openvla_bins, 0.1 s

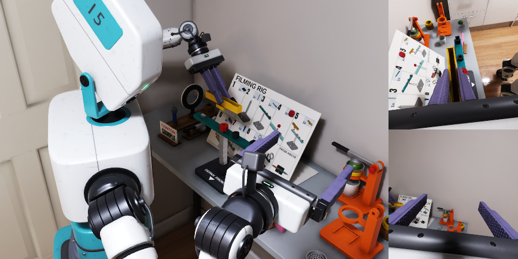R 197 45 746, 61 -36 70, 78 41 -47, 128. L 98 -104 1455, 45 89 -8, -78 35 -53, 20. Base. Camera 976, -2 -85 -53

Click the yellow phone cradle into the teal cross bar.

128 128 128 128 128 128 255 115 125 136 128 128 128 1 128 128 128
